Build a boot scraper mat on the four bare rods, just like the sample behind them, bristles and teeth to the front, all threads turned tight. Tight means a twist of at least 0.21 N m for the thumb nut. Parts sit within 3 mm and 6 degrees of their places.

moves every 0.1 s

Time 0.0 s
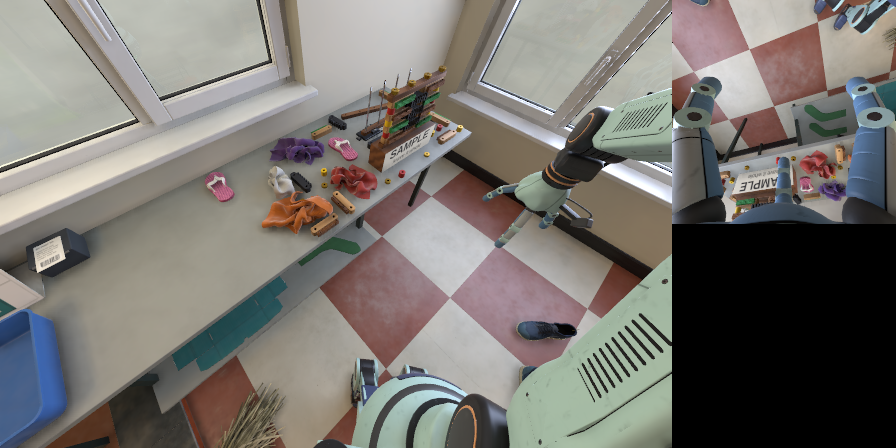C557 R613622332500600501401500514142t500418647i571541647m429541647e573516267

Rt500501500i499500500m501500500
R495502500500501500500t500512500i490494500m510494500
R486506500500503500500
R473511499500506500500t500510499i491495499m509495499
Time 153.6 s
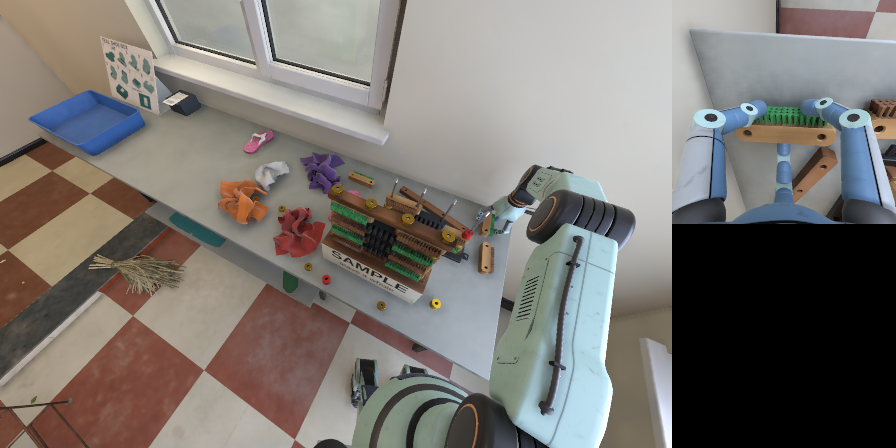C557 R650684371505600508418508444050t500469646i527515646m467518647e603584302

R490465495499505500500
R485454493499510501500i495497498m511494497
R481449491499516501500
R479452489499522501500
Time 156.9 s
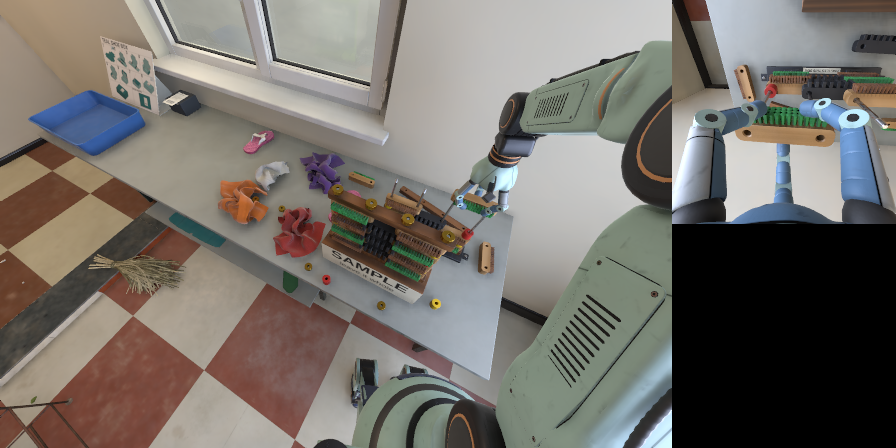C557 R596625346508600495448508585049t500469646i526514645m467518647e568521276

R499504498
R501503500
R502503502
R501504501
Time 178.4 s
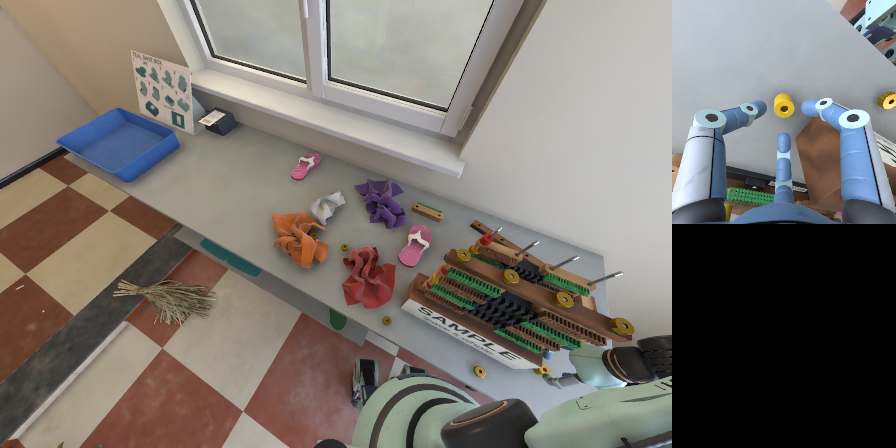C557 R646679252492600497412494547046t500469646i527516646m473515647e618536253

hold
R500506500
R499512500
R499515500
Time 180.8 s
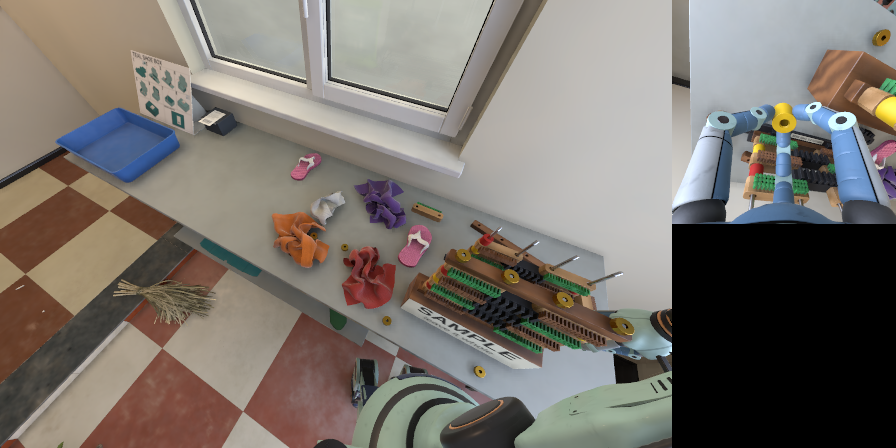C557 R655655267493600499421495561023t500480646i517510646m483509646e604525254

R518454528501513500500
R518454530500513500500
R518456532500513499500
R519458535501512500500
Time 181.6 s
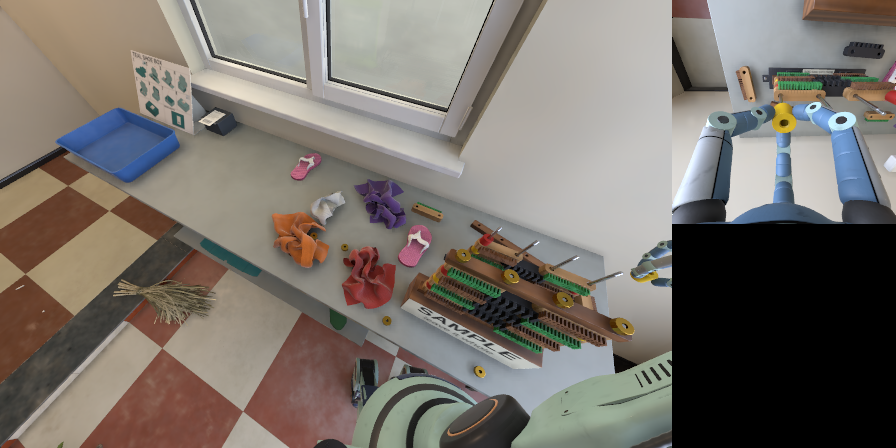C557 R670617297494600502446495584023t500480646i517510646m483509646e601524259

R505491513i494496497m507496497
R502496506
R501499502
hold
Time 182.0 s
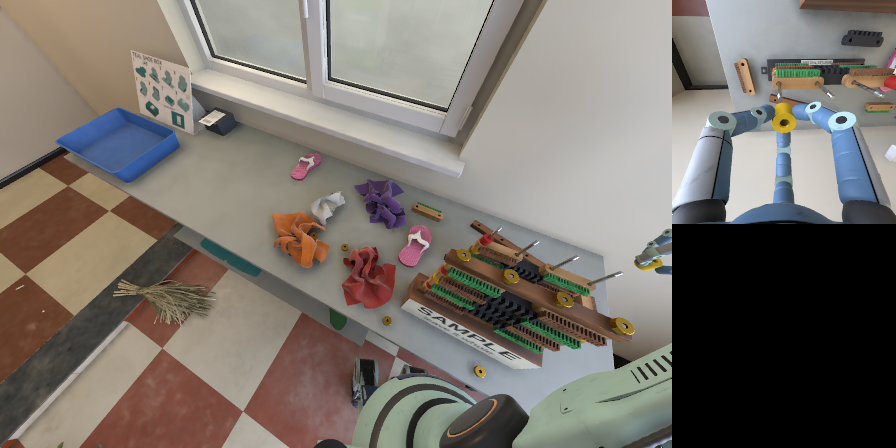C557 R672615300494600503448495585023t500480646i518509646m483509646e602526260

hold
hold
hold
R501509500499500500500
R501519500
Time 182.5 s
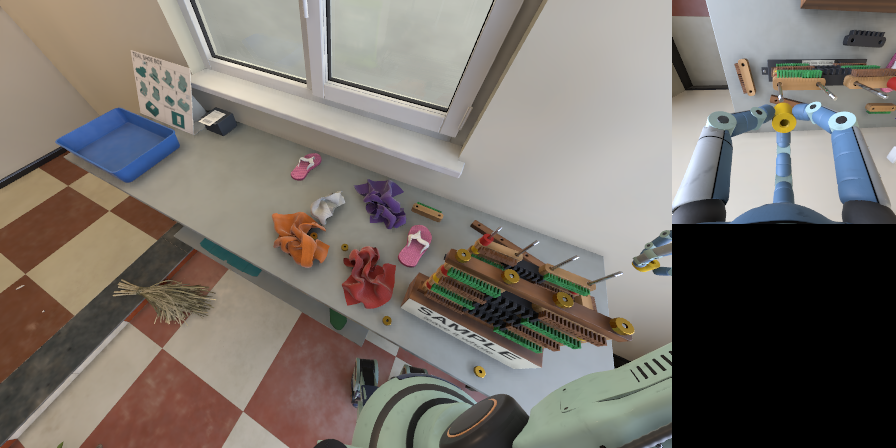C557 R672617300494600502448495585023t500480646i518509646m483509646e603526261

R501522500499500501500
R501518500499500501500
R500513500
R499509500
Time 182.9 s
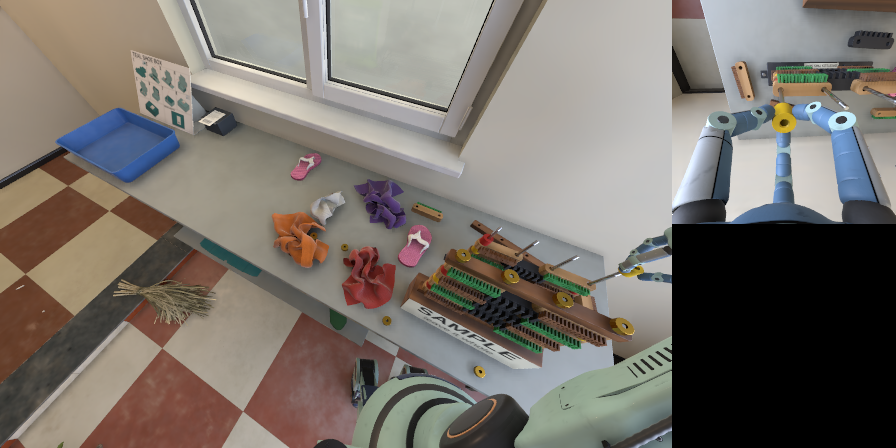C557 R672625300493600501448496585023t500480646i518509646m483509646e605529262

R500507500
R500508500
R500510500
R500513500
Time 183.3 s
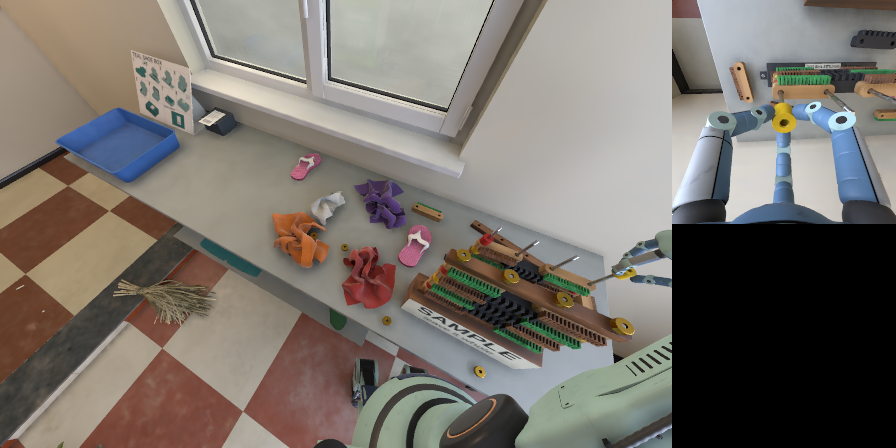C557 R672629300493600501448495585023t500480646i518509646m483509646e606530263

R500522500
R500532500
R500536500m506496497
R500534500
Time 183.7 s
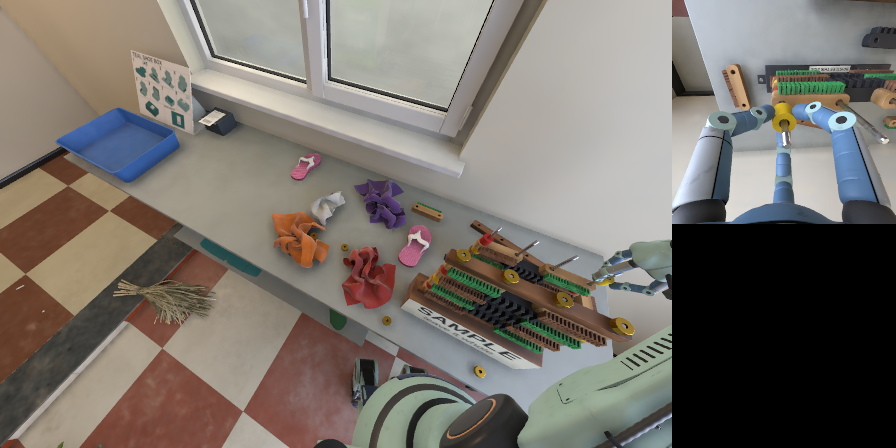C557 R672642300493600501448495585023t500480646i518509646m483509646e610535265

R500523500
R500510500
R500503500
Rt500504498i495498498m504497498
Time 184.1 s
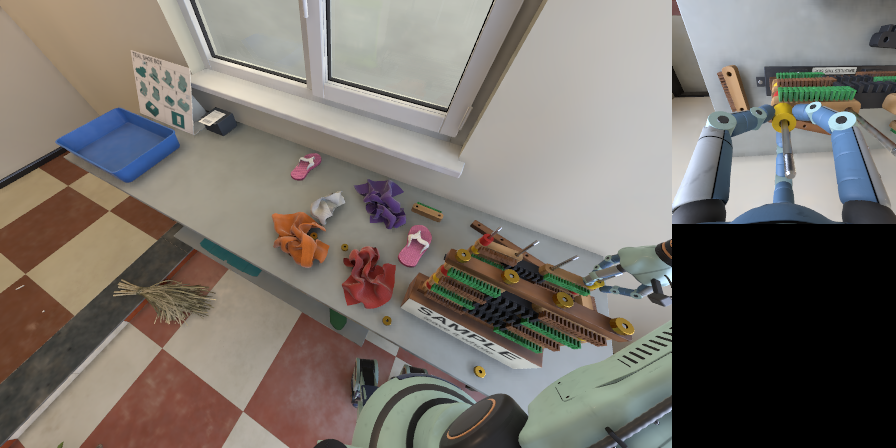C557 R672647300493600501448496585023t500480646i518509646m483509646e612537267

Rt500501499i498499499m501499499
Rt500499500i501500500m499501500
Rt500497500i503501500m497502500
Rt500495500i504502500m496503500
Rt500492500i507505500m493505500
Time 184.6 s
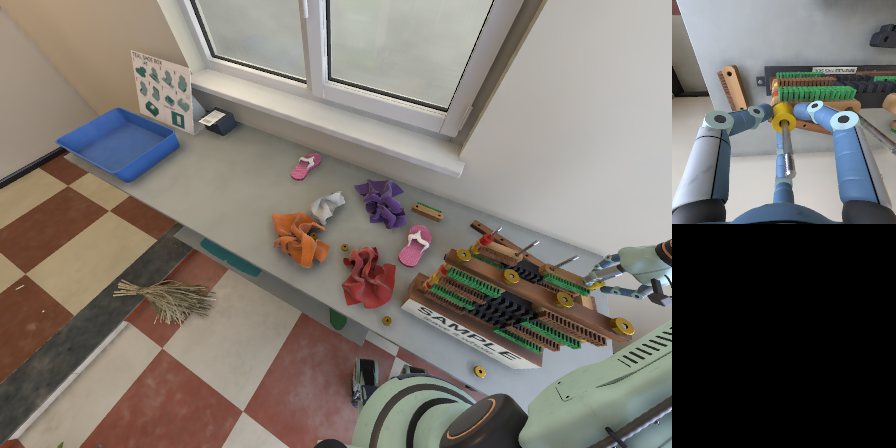C557 R672647300493600501448496585030t500476646i520511646m480511646e612537267

Rt500494501
Ri504503501m496503501
hold
hold
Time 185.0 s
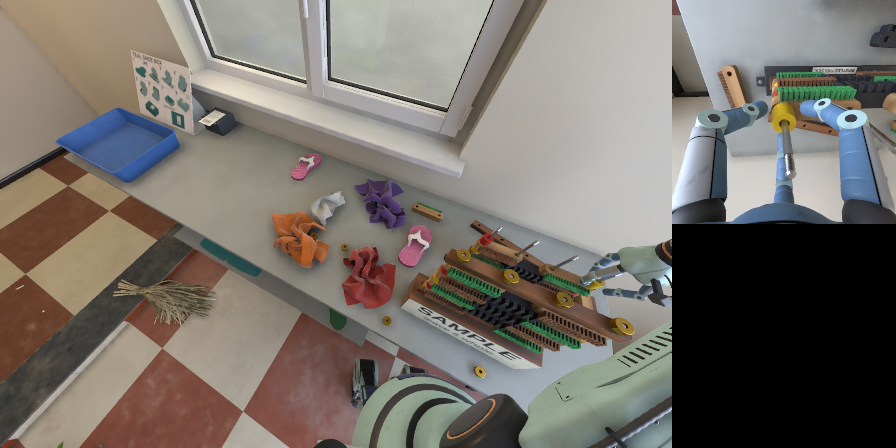C557 R672647300493600501448496585043t500470647i526515647m474515647e612537267

R500494500
R500486500
R500468500
R499451498t500494500i505503500m495503500
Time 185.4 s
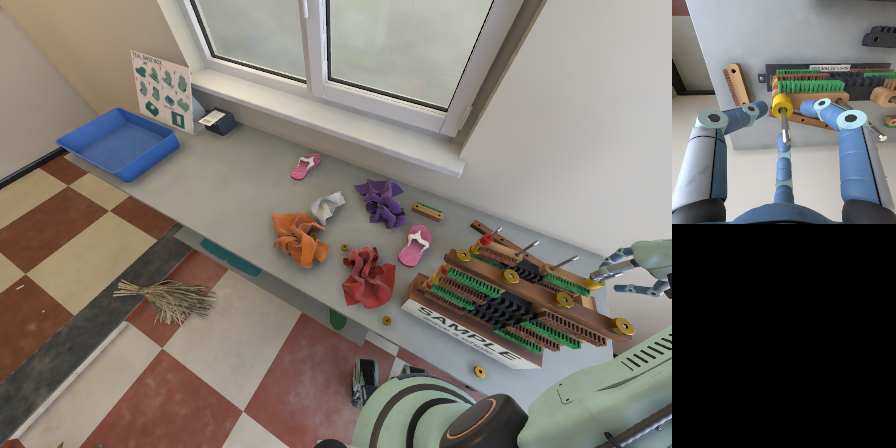C557 R672637300493600501448495585044t500470647i526515647m474515647e609534265

R493443493t500486500i512507500m488507500
R484446488500499500500t500487500
R465461492500495500500
R448479499500489500500
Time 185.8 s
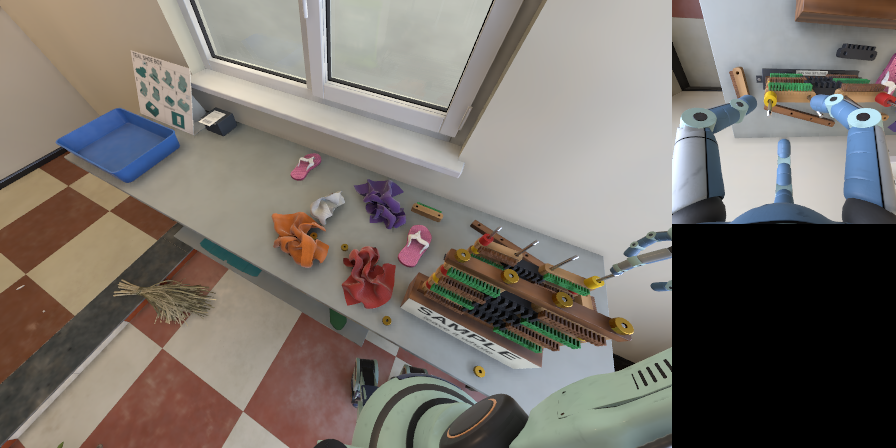C557 R661617297494600501443496582070t500457647i537521647m463522647e597522259

R440492507500485500500
R439499513500483499500
R443509515501481499500
R445519515501479500500
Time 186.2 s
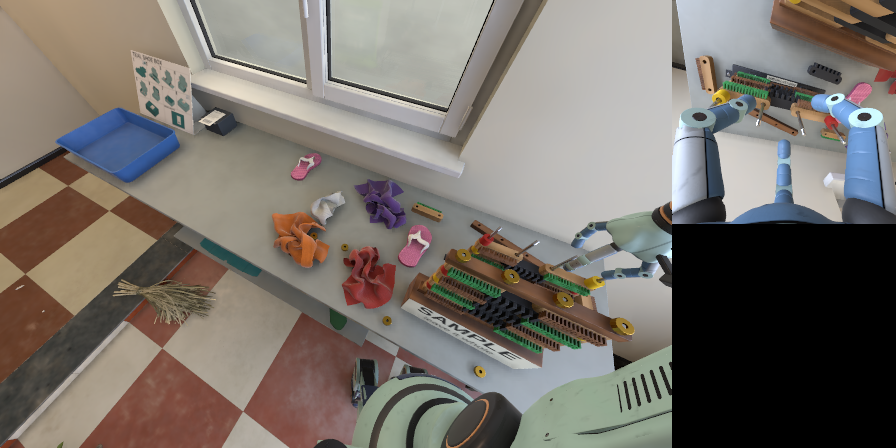C557 R636618302496600501423497564071t500456647i538522647m462522647e580513256

R448527514500479500500
R451531514500479499500
R452533514501479499500
R454535513501479499500
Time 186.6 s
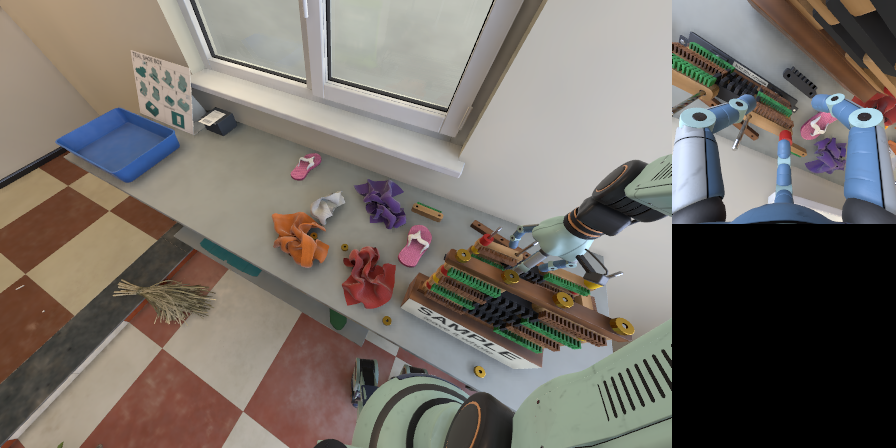C557 R614632309498600500407499536071t500456647i538522647m462522647e573512258

R459540513501480499500
R467545513501481500500
R482553511501483500500
R495559508500486500500
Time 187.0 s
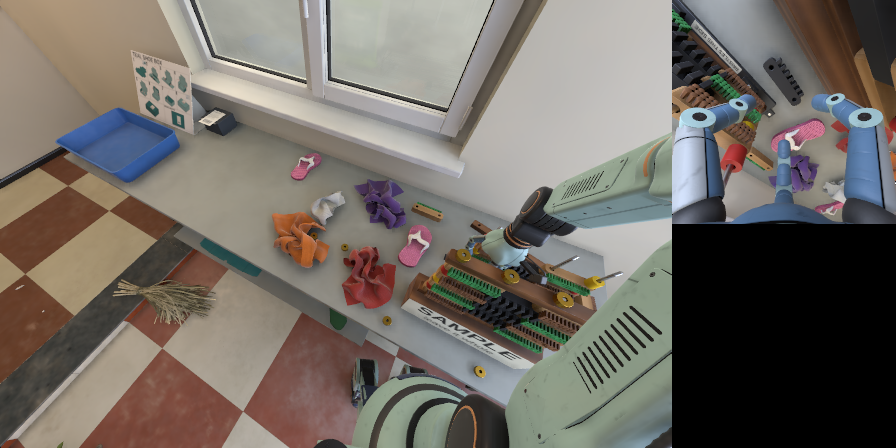C557 R603650313500600500401500512071t500456647i538522647m462522647e575518270

R502555504500491500500
R503546502501496499500
R502532500
R501520500501500500500
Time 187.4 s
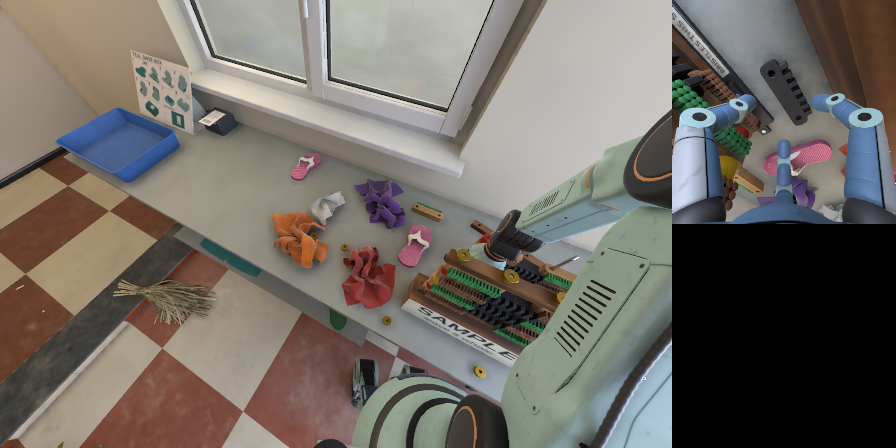C557 R603671314500600500400500503071t500456647i538522647m462522647e581530283

R501509500
hold
hold
hold
R499507500
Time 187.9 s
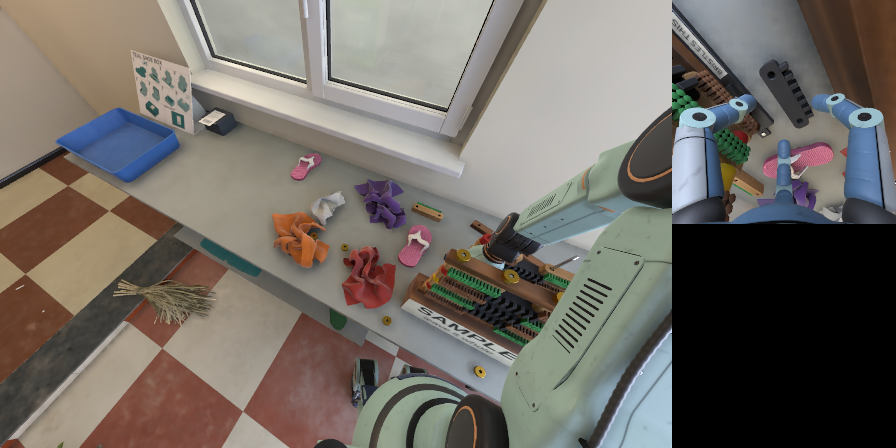C557 R603673315500600500400500503071t500456647i538522647m462522647e582531284

R499515500
R500520501
R500523501
R500522501
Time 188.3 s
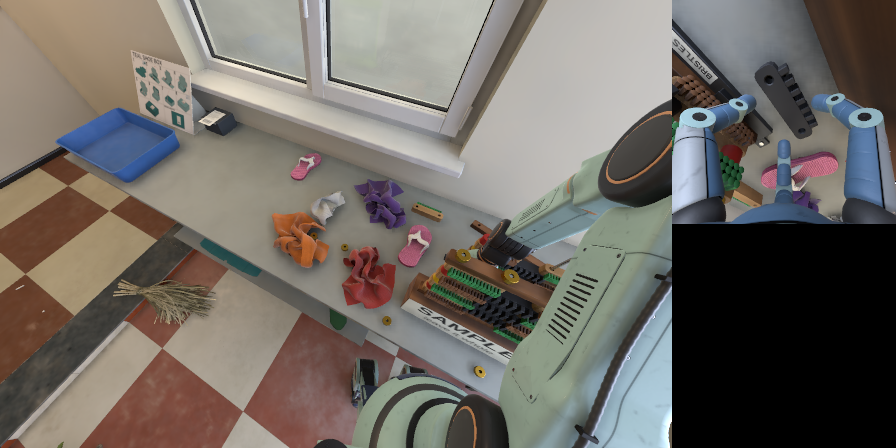C557 R603680315500600500400500503071t500456647i538522647m462522647e585537289

R500518500t500506500i495497500m505497500
R499512500t500512500i489494500m511494500
R499507500t500512500i489494500m511494500
R500503500t500502499i497499499m502498499
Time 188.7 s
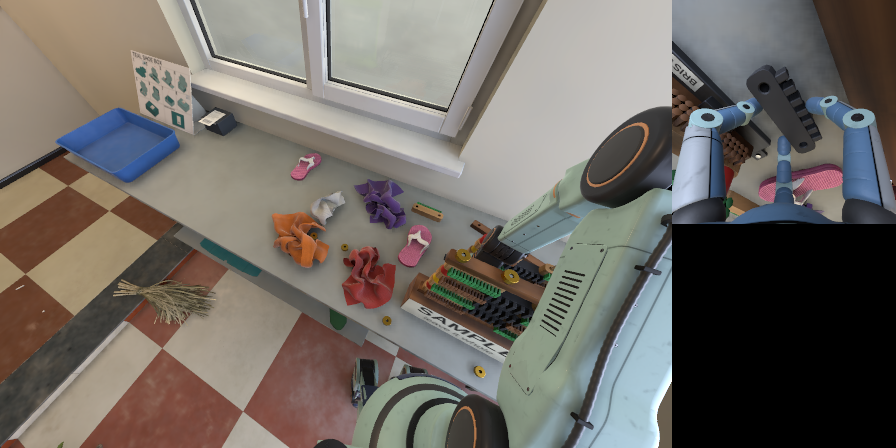C557 R603687315500600500400500503054t500466647i531518647m470517647e586542292

Rt500501499i495497498m503498498
Rt500503498i492495497m506498497
hold
Rt500506499i491495498m507498499
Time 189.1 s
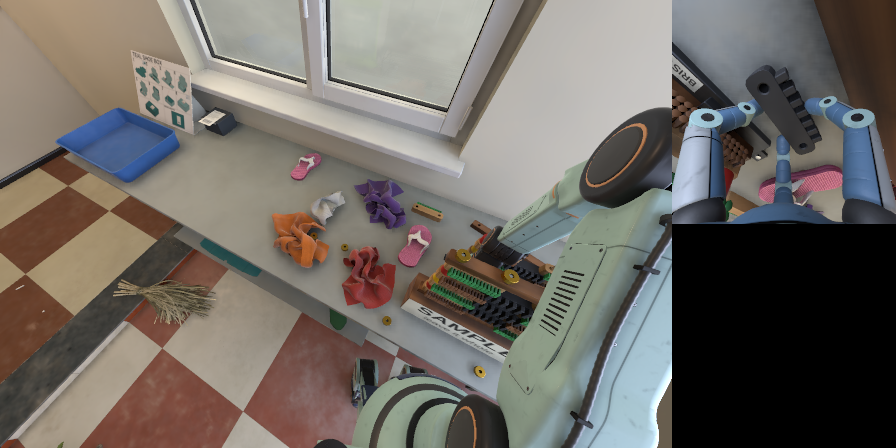C557 R603687315500600500400500503051t500467646i531518646m471515645e586542292

Rm506499499
Ri491494497
Rm506500499
Rt500503499
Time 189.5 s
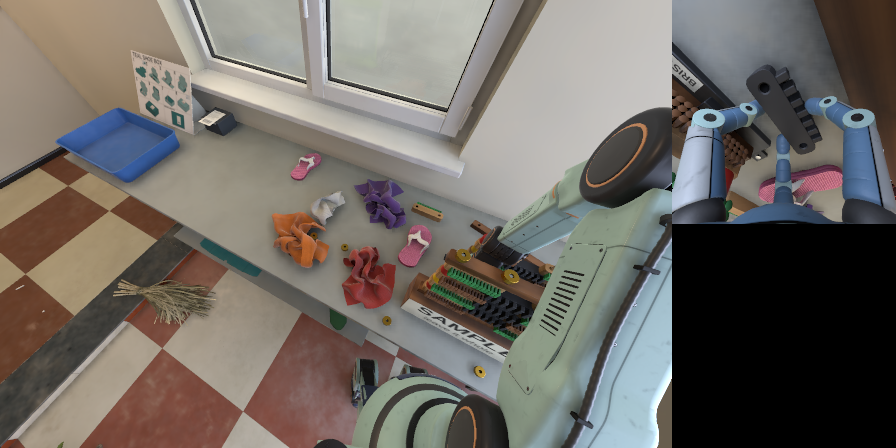C557 R603687315500600500400500503049t500468646i531518646m472515645e586542292

Ri491494498m506501499
R500498500
R500490500
R500478500
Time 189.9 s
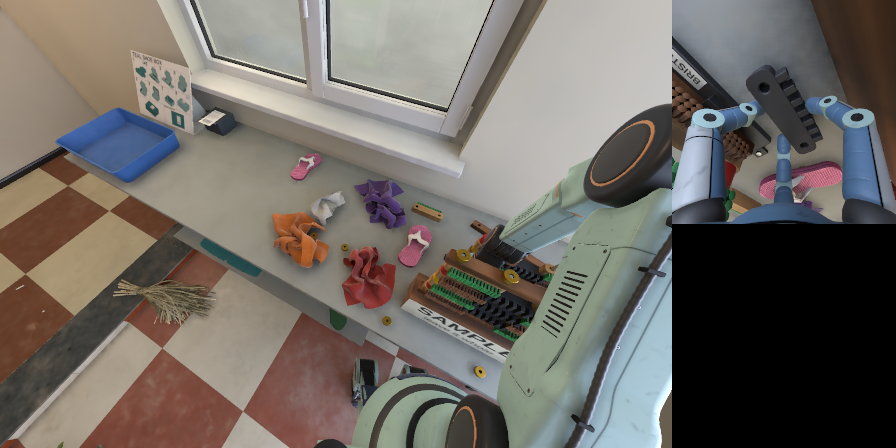C557 R603685315500600500400500503050t500468646i532518647m473515646e586540291

R500461499i490495497m505497498
R500446498
R502438495
R505438492t500504499m505500499
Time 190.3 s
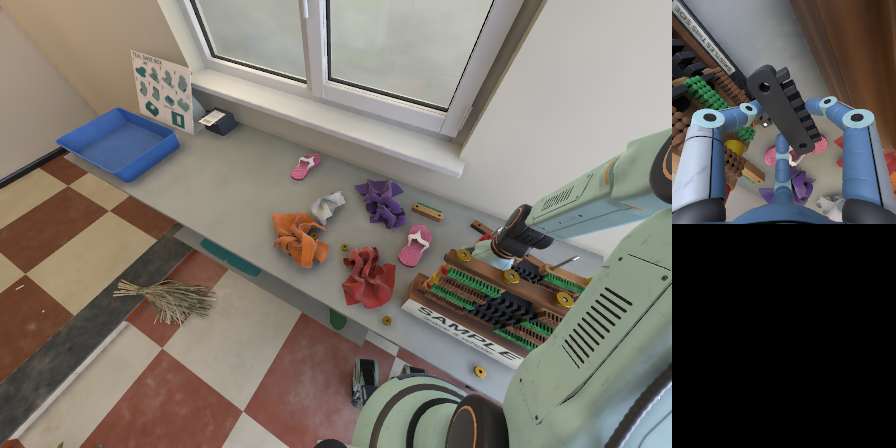C557 R603660313500600501400500503049t500468646i531518646m473513645e579525278

R511438493
R517439497499499500500i492494497
R524441505499498500500m506501499
R528444512499498500500
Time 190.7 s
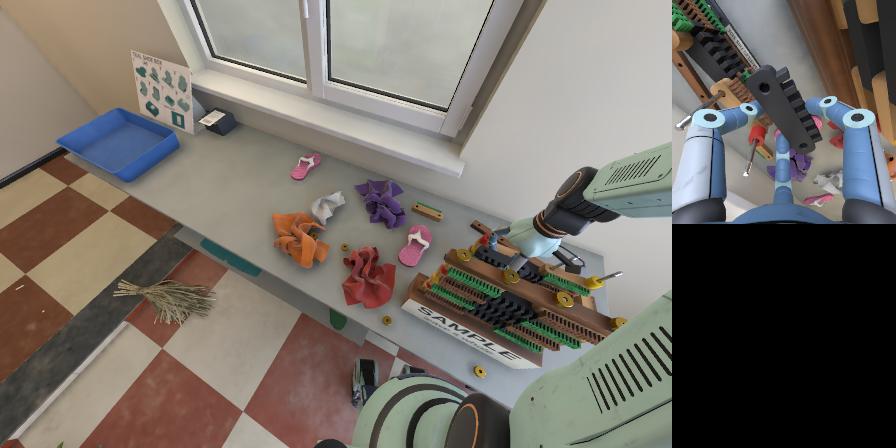C557 R612634313501600500400501501049t500469646i531518646m473514645e573514262

R533446517498497500500i492494498
R537450518498497501500
R545458518499497501500
R552468517t500503499i490495497m504499499
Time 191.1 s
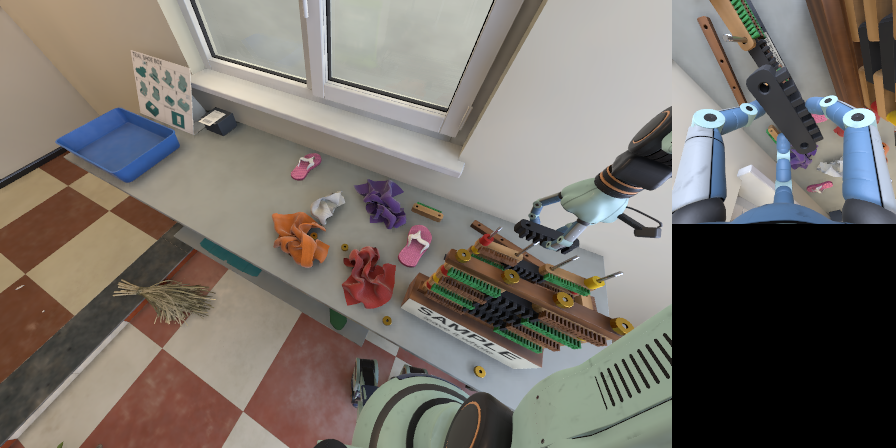C557 R626615320500600499400500497049t500469646i532518646m474514645e576514261

R551477515499499500500
R544484512
R532489507
R519494504
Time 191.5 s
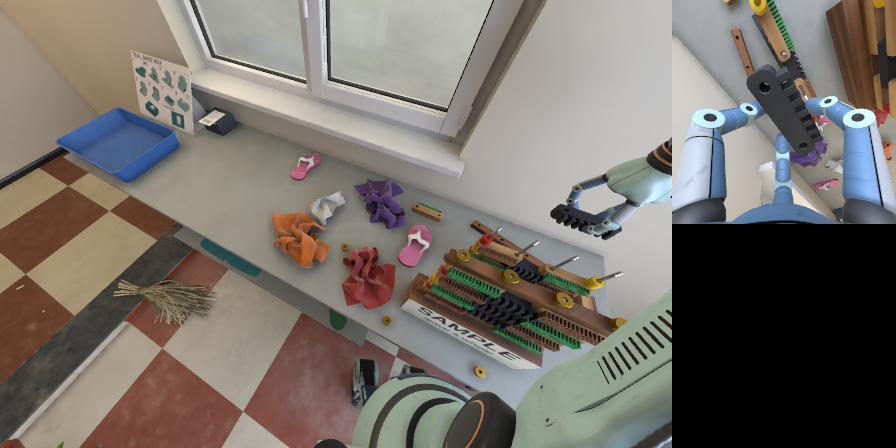C557 R646607325499600498400499496048t500469645i531518646m473513645e586521267

R508497502
hold
hold
hold
R496504493501499500500
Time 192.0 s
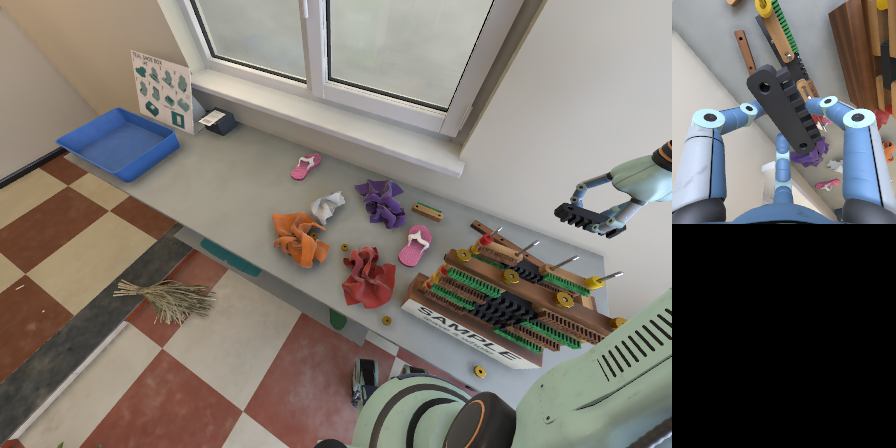C557 R647607325500600498400500496048t500469645i531518646m473513645e587521268

R493509487
R492513484i492494498m506501499
R493517485
R495524490
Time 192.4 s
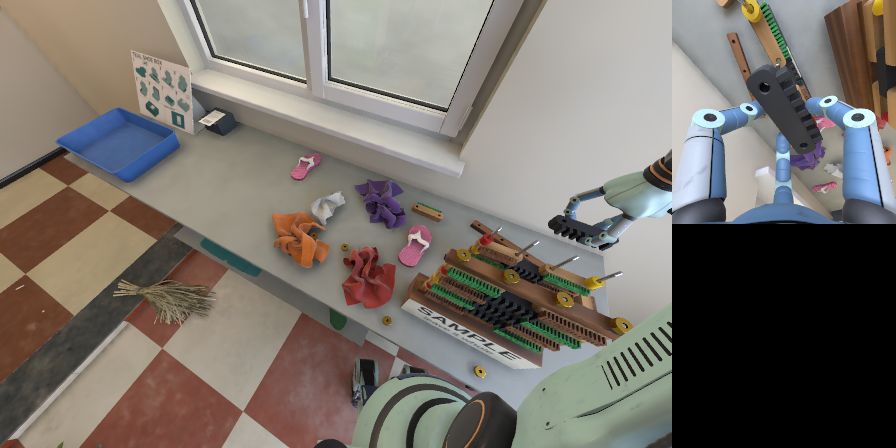C557 R644613319500600499400500495048t500469645i532518646m474514645e585519264

R497528494
R499524498i490495497m504499499
R500517499
R500511500
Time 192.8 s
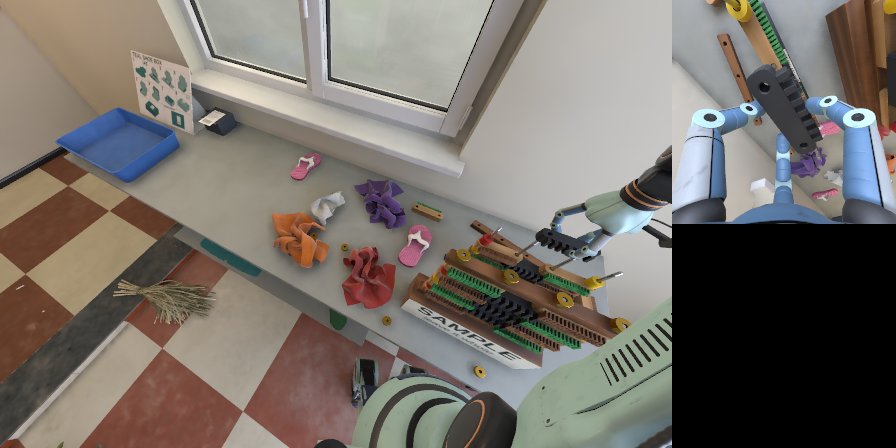C557 R643623318500600499400500495048t500469645i531518646m474513645e586520266

R499508499
R499505499
R500504499
R501503501
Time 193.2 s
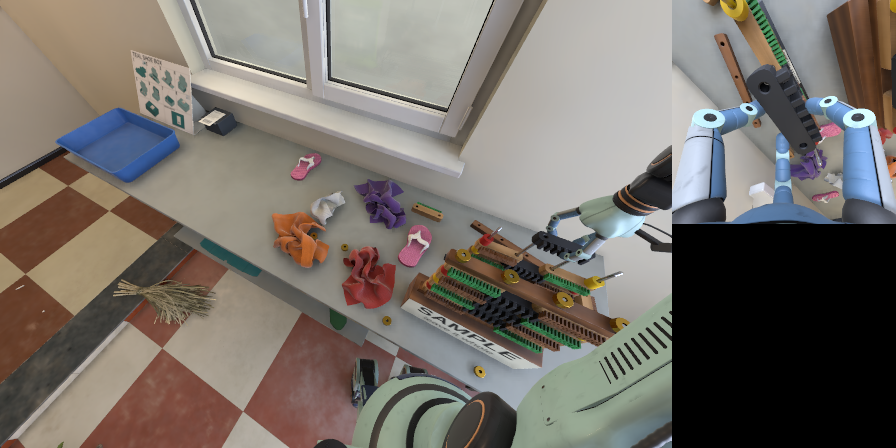C557 R643626317500600499400500495048t500469645i531518646m474513645e587521267

R501503502
hold
R500501500500499500500
Ri491494498m505501499
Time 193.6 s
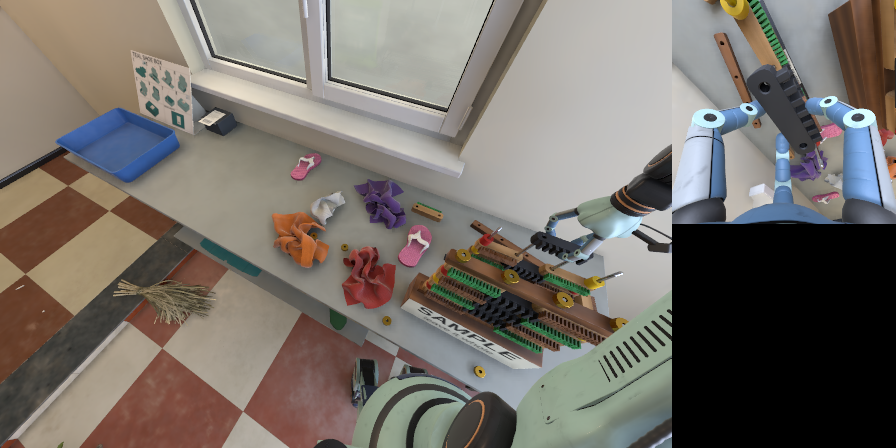C557 R643627318500600499400499495048t500469645i531518646m474513645e587521267

Ri492494498
hold
hold
R500506500
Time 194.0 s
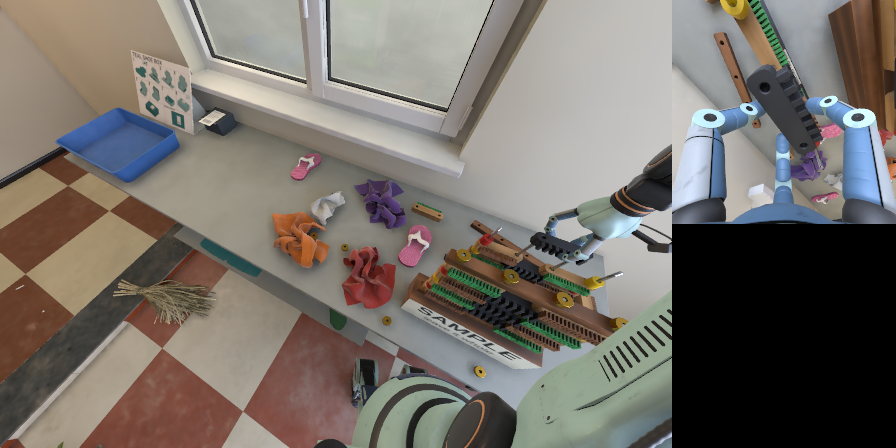C557 R643627318500600499400499495048t500469645i532518646m474513645e587521267

R500514500
R500524500
R500531500
R501535500i491493498m505501499
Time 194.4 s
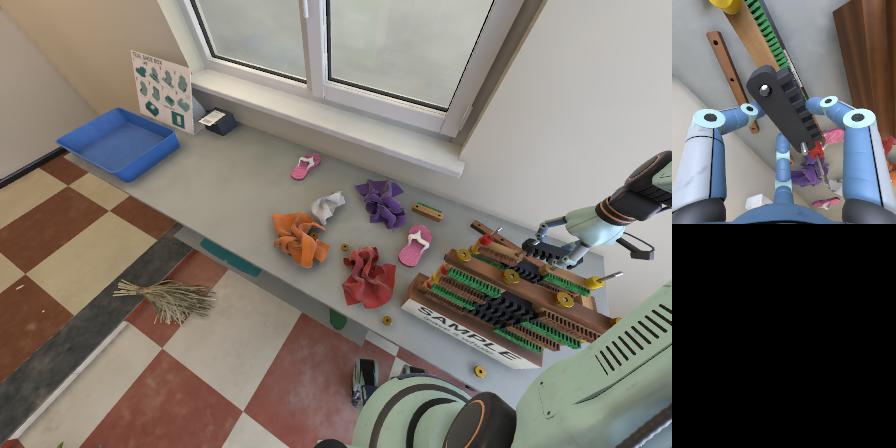C557 R643636318499600499400499495048t500470645i532518646m474513645e590525270

R501533500
R500521500
R500510500m505501499
hold
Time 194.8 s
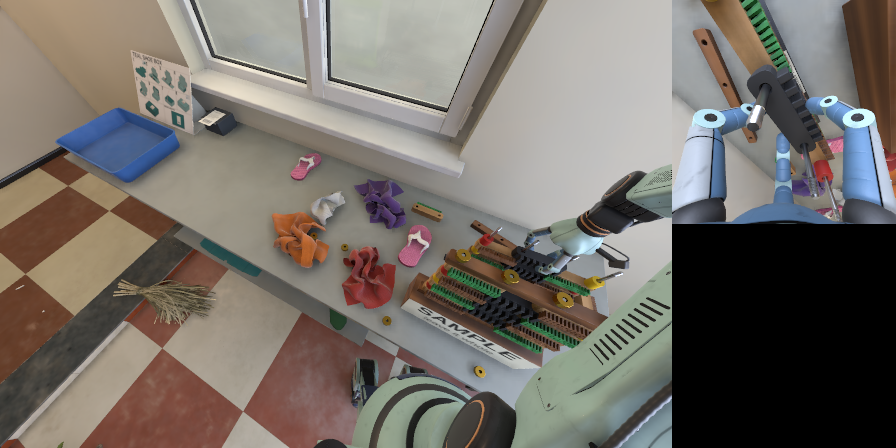C557 R643646318499600499400499495048t500470645i532518647m474513645e594528273

R500501500t500501500i493495498m504501499
Ri497498499m501500500
Rt500499500i501501500m499501500
Rt500497500i502502500m497502500
Rt500495500i504503500m495503500
Rt500490501i506504500m490507501
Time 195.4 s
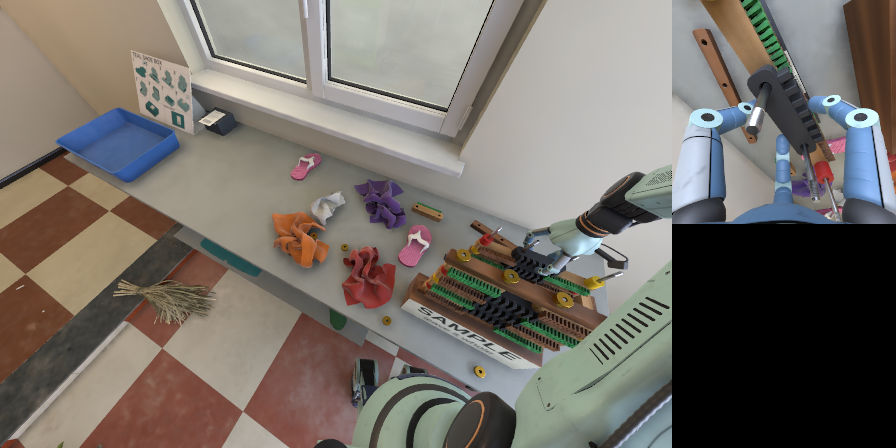C557 R643647318500600499400499495055t500466645i535520647m471515645e594529274

Ri503502500m492506502
Ri500500499
Ri498499500
hold
hold
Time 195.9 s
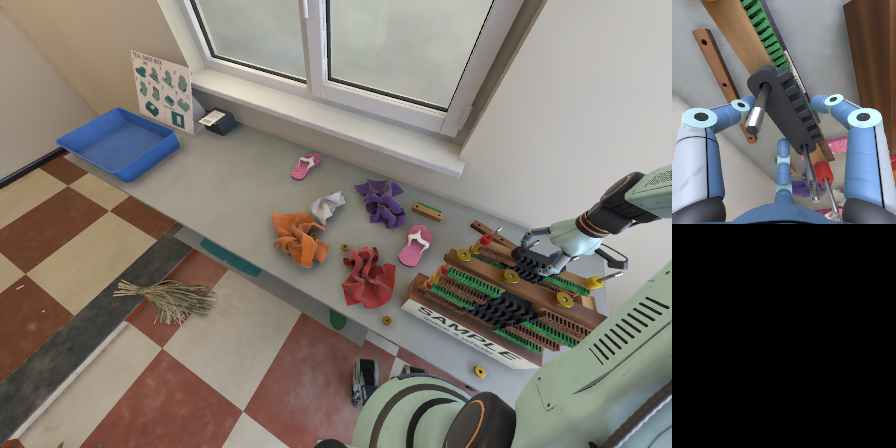C557 R643647318500600499400500495066t500459646i536521647m464520647e594529274

R500494500m500501500
R500486500
R500469500
R498453501t500494500i505503500m495503500
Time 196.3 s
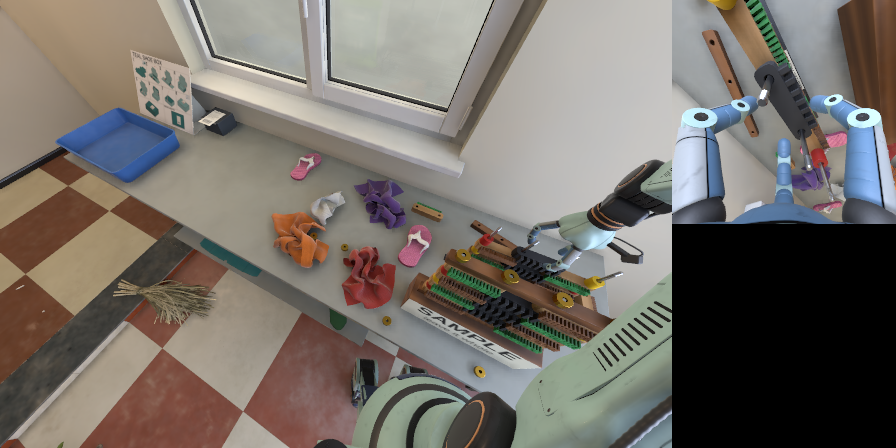C557 R643637318500600499400500494067t500459646i536521647m464521647e591526271

R490447505t500490500i508505500m491505500
R479452512m492504500
R464472521
R454495528500501500500
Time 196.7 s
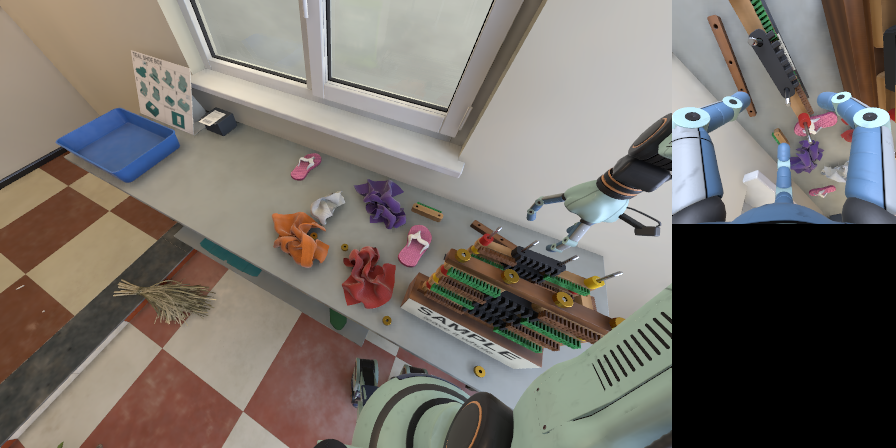C557 R631620325500600499400500495085t500449646i543525647m456525647e581518266

R451513531501501500500
R452523531502500500500
R454529531502500499500
R458533531502501499500
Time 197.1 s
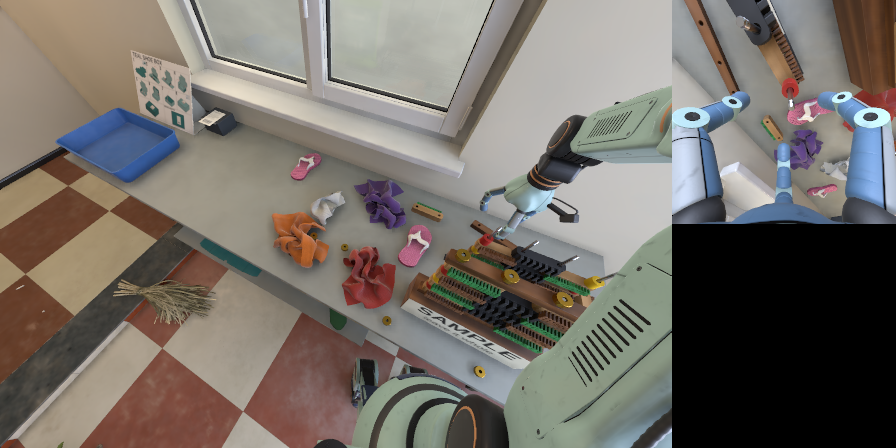C557 R610631338502600501400502496085t500449646i544526647m456525647e575520272

R465536534503501499500
R472538540504501499500
R481538545
R489538548503501500500
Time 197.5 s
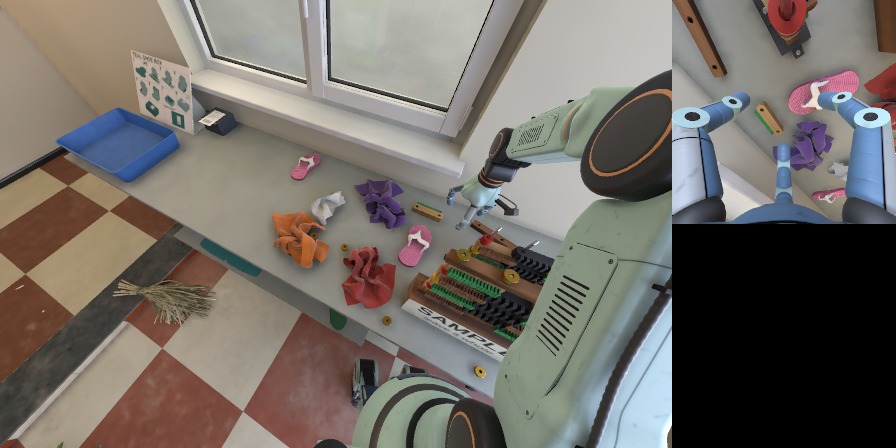C557 R599647356503600504400503497085t500449646i544526647m456525647e573530286

R493538549504501499500
R495538549
R495539549503501499500
R496540547
